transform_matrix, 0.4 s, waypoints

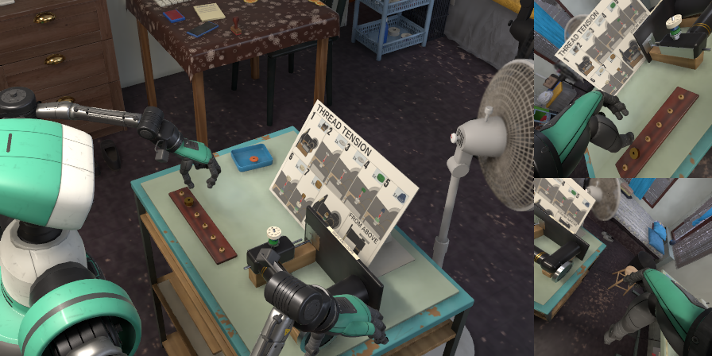R 407 -436 350, 0 0 -100, 100 0 0, 96, tips 15 -12 123, 21 106 124, 4 106 125, -13 107 122, -28 104 102. L 475 262 141, 1 -1 -100, -94 34 -1, 32, tips 15 -23 125, 24 -70 125, 6 -70 125, -10 -40 66, -21 -39 60. Base. Camera -6 -906 1222, 38 66 -65, 87 -50 0
right matrix: 0.000 1.000 0.000 0.407 1.000 0.000 0.001 -0.436 0.001 0.000 -1.000 0.350; gripper: 0.096; thumb: 0.015 -0.012 0.123; index: 0.021 0.106 0.124; middle: 0.004 0.106 0.125; ring: -0.013 0.107 0.122; little: -0.028 0.104 0.102
left matrix: -0.336 -0.942 0.008 0.475 -0.942 0.336 -0.005 0.262 0.003 -0.009 -1.000 0.141; gripper: 0.032; thumb: 0.015 -0.023 0.125; index: 0.024 -0.070 0.125; middle: 0.006 -0.070 0.125; ring: -0.010 -0.040 0.066; little: -0.021 -0.039 0.060
base: 0.000 0.000 0.000

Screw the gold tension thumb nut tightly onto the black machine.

right matrix: 0.000 1.000 0.000 0.407 1.000 0.000 0.000 -0.436 0.000 0.000 -1.000 0.350
left matrix: -0.335 -0.942 0.005 0.461 -0.942 0.335 -0.003 0.323 0.001 -0.006 -1.000 0.077; thumb: 0.015 -0.023 0.124; middle: 0.006 -0.069 0.124; little: -0.021 -0.039 0.059
